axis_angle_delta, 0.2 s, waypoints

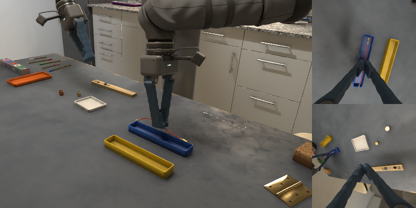R 344 -272 127, 29 49 -82, -58 -59 -56, 0. L 583 8 52, 20 8 -98, 90 -40 15, 0. Camera 1154 89 369, -90 -15 -42, -18 98 4

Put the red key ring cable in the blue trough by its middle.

right position: 0.0 0.0 0.0; gripper: 0.0
left position: 0.0 0.0 -1.4; rotation: 0.01 0.01 -1.00 1.0; gripper: 1.3
